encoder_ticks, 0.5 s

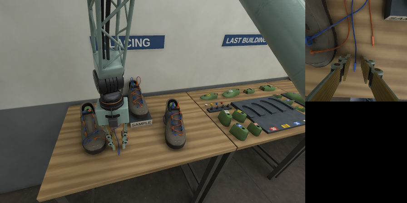R joints -15 46 106 0 29 20, 764 193 33, 0 0 -100, -10 -100 0, 32. Torso joints 162. Camera 305 176 585, 79 -25 -56, -28 -96 3
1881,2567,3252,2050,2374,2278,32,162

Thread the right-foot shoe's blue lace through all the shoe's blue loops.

1882,2578,3250,2051,2366,2277,0,162
